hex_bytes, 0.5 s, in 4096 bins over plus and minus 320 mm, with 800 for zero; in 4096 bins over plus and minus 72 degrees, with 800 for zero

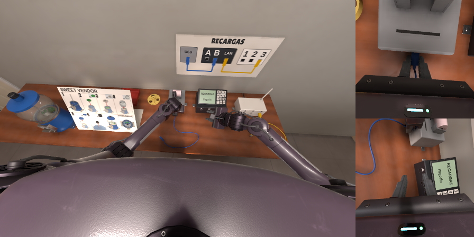R 183 611 352, -36 73 58, 13 -58 81, 34. L -14 727 449, 3 93 37, 100 -1 -6, 16. Base. Camera 768, 0 88 48, 100 0 0

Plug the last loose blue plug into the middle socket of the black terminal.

8017FF7FD800800800B177FF7FE7DE800800800BAC800800800
